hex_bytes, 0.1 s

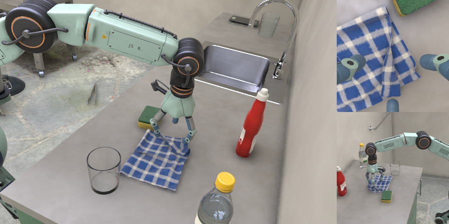R 67 497 631, -3 99 14, 94 -2 34, 77, tips 0 -47 147, 41 23 146, -40 23 146. Camera 1469, 6 56 82, 99 -11 0

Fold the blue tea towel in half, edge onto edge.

8598088757ED85272072C800800800800800800800800800
